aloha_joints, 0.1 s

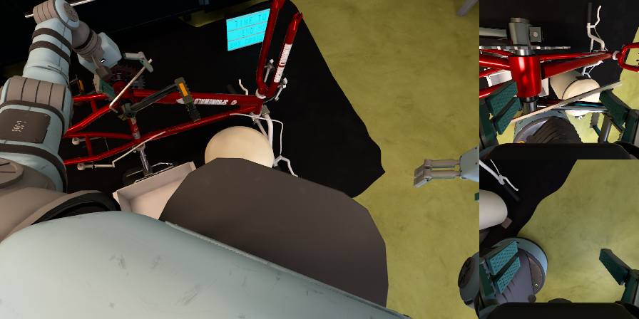R joints 31 24 83 22 -114 -3, 428 -354 629, 0 0 -100, 0 -100 0, 120. L joints 41 43 44 49 -87 17, 454 491 623, 22 -22 -95, 69 -66 31, 120. Torso joints 133. Camera 78 22 1192, 40 15 -90, 35 -94 0
[0.707, 0.746, 0.761, 0.847, -1.524, 0.291, 1.00, 0.536, 0.418, 1.446, 0.392, -1.992, -0.055, 1.00, 0.133]

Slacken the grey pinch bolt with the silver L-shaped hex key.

[0.632, 0.783, 0.861, 0.904, -1.544, 0.205, 0.66, 0.536, 0.417, 1.448, 0.391, -1.993, -0.055, 1.00, 0.133]
